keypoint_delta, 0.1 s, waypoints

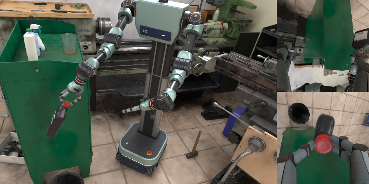R -332 715 932, -46 88 -13, -78 -47 -41, 29, tips 0 -24 145, 12 22 146, -12 24 146. L 44 700 928, -60 58 55, -69 -4 -72, 126, tips 0 75 145, 12 -74 146, -12 -74 146. Camera 1776, 5 54 84, 100 -10 0

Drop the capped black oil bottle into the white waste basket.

R500499500489494494511507507t500528488i500479492m500476491 L500500501t500500500i500501500m500500500
